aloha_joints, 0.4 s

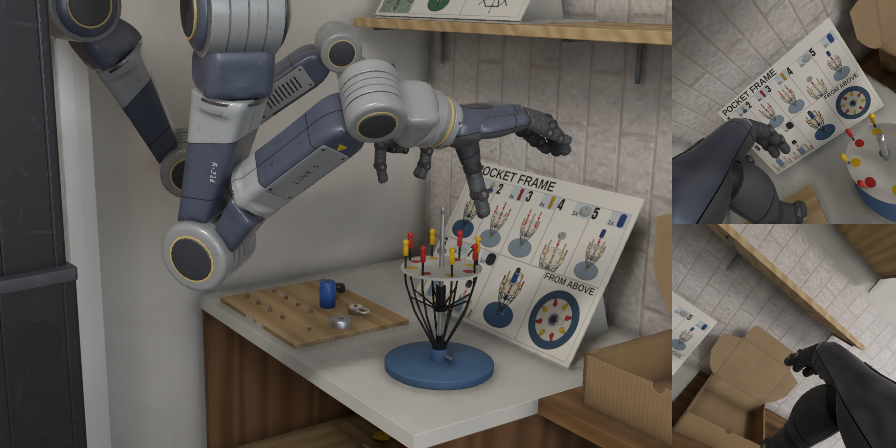R joints -74 15 135 137 45 -79 -46, 380 -360 377, 57 -9 -82, 81 -14 57, 96, tips 15 -12 123, 21 106 124, 4 106 125, -13 107 122, -28 104 102. L joints -3 38 -28 91 2 -91 26, 548 29 304, 0 0 -100, -99 10 0, 59, tips 15 -11 124, 24 -83 126, 6 -87 125, -10 -41 66, -22 -39 59. Torso joints 716. Base. Camera -487 -1110 597, 60 76 -24, 78 -62 0
[-0.060, 0.660, -0.493, 1.594, 0.028, -1.591, 0.460, 0.62, 0.015, -0.011, 0.124, 0.024, -0.083, 0.126, 0.006, -0.087, 0.125, -0.010, -0.041, 0.066, -0.022, -0.039, 0.059, -1.285, 0.255, 2.359, 2.394, 0.787, -1.370, -0.802, 1.00, 0.015, -0.012, 0.123, 0.021, 0.106, 0.124, 0.004, 0.106, 0.125, -0.013, 0.107, 0.122, -0.028, 0.104, 0.102, 0.716, 0.000, 0.000, 0.000]

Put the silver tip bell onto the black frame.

[0.111, 0.407, -0.483, 1.642, 0.009, -1.381, 0.294, 0.48, 0.015, -0.021, 0.123, 0.024, -0.076, 0.125, 0.006, -0.078, 0.124, -0.010, -0.041, 0.065, -0.021, -0.039, 0.059, -1.286, 0.255, 2.358, 2.393, 0.785, -1.369, -0.801, 1.00, 0.015, -0.012, 0.123, 0.021, 0.106, 0.124, 0.004, 0.106, 0.125, -0.013, 0.107, 0.122, -0.028, 0.104, 0.102, 0.716, 0.000, 0.000, 0.000]
